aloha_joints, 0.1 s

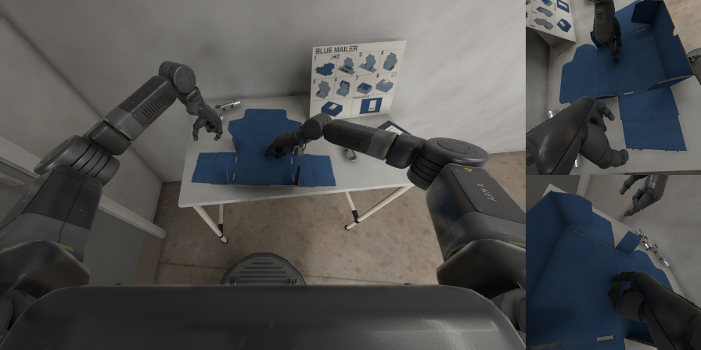R joints 73 31 -91 77 88 -41 -21, 538 -76 12, -1 -2 -100, 46 89 -2, 0, tips 33 78 95, 29 110 122, 6 40 64, -10 38 59, -22 37 54. L joints 71 31 -61 70 73 -88 -32, 554 208 112, -16 37 -91, -39 83 41, 40, tips 15 -8 124, 15 -82 125, 6 -44 74, -10 -40 66, -21 -39 60. Torso joints 291. Base. Head 0 55. Camera 84 0 588, 54 0 -84, 0 -100 0
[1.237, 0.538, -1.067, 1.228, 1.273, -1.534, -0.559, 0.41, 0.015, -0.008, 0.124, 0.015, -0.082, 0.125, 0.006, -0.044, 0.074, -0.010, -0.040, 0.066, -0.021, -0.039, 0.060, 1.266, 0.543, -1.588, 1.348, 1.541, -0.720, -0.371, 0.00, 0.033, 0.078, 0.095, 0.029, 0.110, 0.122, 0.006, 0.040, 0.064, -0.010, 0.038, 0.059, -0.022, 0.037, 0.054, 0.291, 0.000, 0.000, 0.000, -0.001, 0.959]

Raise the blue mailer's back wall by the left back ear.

[1.250, 0.520, -1.079, 1.187, 1.306, -1.493, -0.640, 0.24, 0.015, -0.020, 0.124, 0.015, -0.070, 0.125, 0.006, -0.044, 0.075, -0.010, -0.040, 0.066, -0.020, -0.039, 0.061, 1.267, 0.529, -1.602, 1.333, 1.530, -0.734, -0.362, 0.00, 0.033, 0.079, 0.094, 0.029, 0.107, 0.123, 0.006, 0.040, 0.065, -0.010, 0.038, 0.059, -0.022, 0.037, 0.055, 0.292, 0.000, 0.000, 0.000, -0.001, 0.959]
